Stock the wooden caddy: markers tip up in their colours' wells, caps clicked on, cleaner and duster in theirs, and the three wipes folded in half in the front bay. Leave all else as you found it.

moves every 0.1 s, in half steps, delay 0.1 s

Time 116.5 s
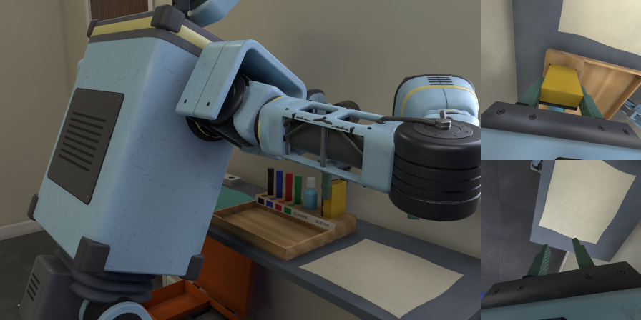C513 R581571434501600500536500593044e554530363 L562589513495600508422501437062e500530550

L500524500
L500520500
L500512500
hold
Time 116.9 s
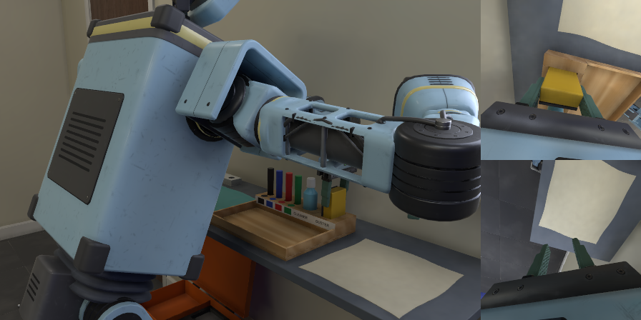C513 R581571434501600500536500593044e554530363 L563594513495600508422501437062e499532549

hold
L500502500
L500504500
L500506500
hold
L500508500
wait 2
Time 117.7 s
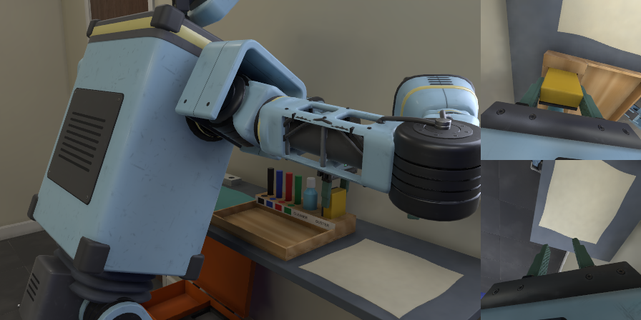C513 R581571434501600500536500593044e554530363 L563594513495600508422501437062e500533549

L500508500500500500512
hold
hold
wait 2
L500504500500500498500
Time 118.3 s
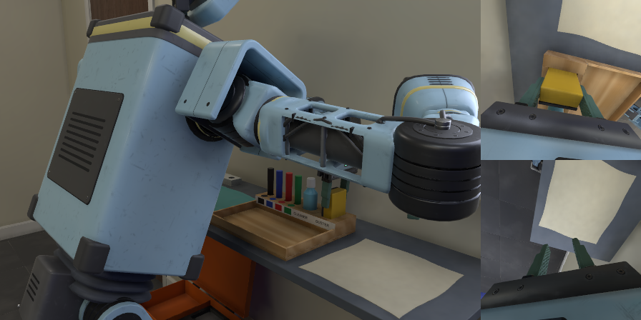C513 R581571434501600500536500593044e554530363 L563595513495600508422501438070e500533549

hold
hold
hold
R500506508500506500500 L500484500
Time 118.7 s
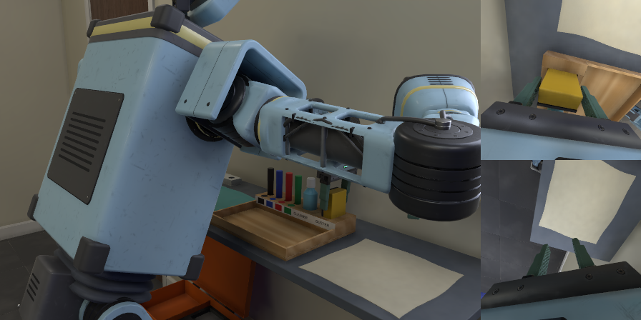C513 R581571434501600500536500593044e554530363 L563596513496600508422501438074e499533549

R499510516500512500500 L500468500
R498516528502520502500 L498452500
R497520536502524502497 L495444497500500500496
R498522540502526500500 L486450491498500500500
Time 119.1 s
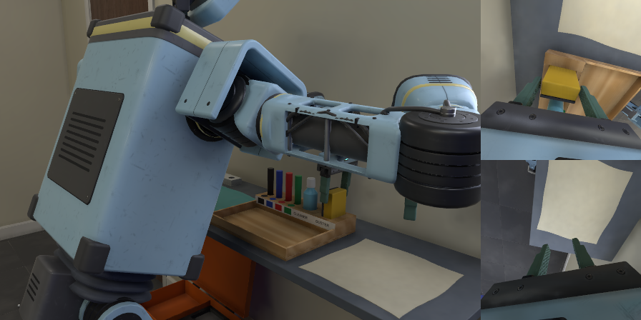C513 R580574437500600500544500590044e556526364 L562589513496600508422502438074e500530550

R498524540502528500500 L473466482496500497500
R496524540502528502500 L459486469493500496496
R498522540502528502500 L449502461491500496500
R498522540502528500500 L443512460491500494496
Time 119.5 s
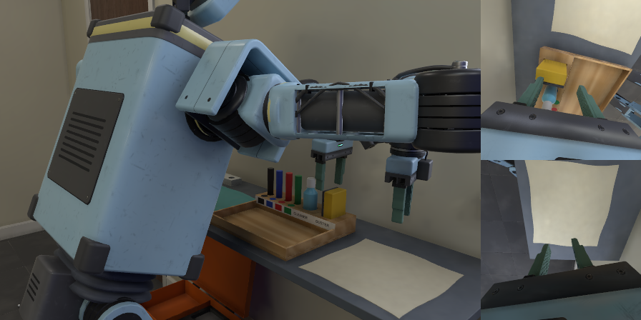C513 R580579446499600501561500579041e563514371 L557581509498600505422501438066e498527555

R498522538504526501500 L445512460491500494500
R498518530502522500500 L455510468493500496496
R500512520502514500500 L470506478494500499500
R500506512502508500500 L486504489498500500496
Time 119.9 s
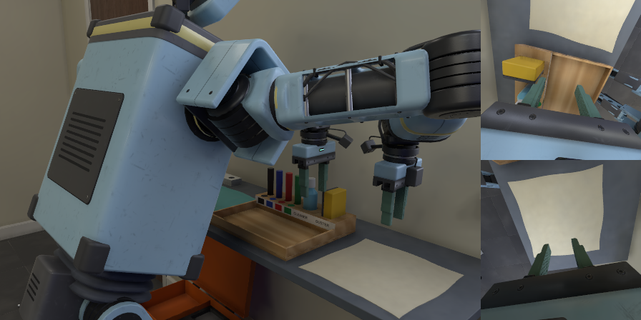C513 R579584454498600502576500565041e568505380 L545583501502600499422501437058e495530561

L497502495
L500500498500500500496
L500500500
L500500500500500500496
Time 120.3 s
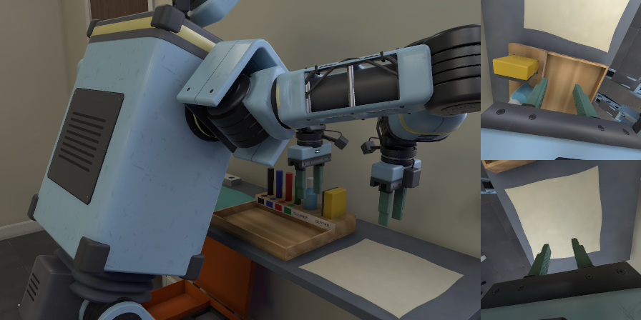C513 R579584456498600503578499562041e569504382 L544584499502600498422501437050e495531561

hold
L500500500500500500496
B500496500
B500489500
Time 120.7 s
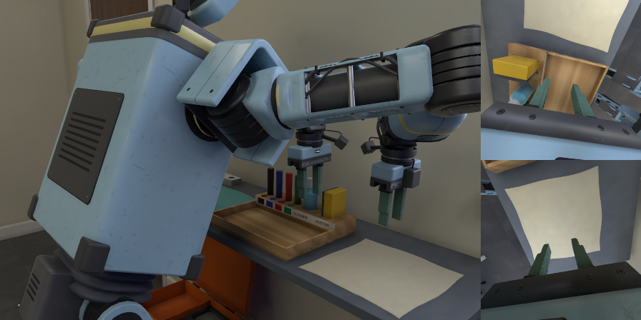C513 R579584456498600503578499563041e569504381 L544584499502600498422501437042e495531561

B500481500
B500475500
B500471501
B500469501
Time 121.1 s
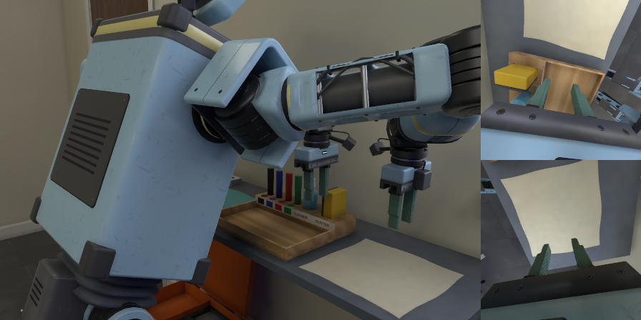C513 R583584450498600503578499563041e574504376 L548584493503600498422501437042e499531556

B500469500
B500472500
B500477500
B500483500
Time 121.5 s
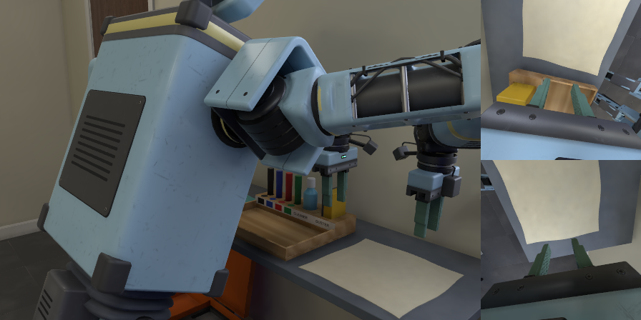C513 R592584439498600503578499563041e582504365 L557584483502600498422501437042e508531545

B500491500
hold
hold
R498508502 L498508502 B500500500
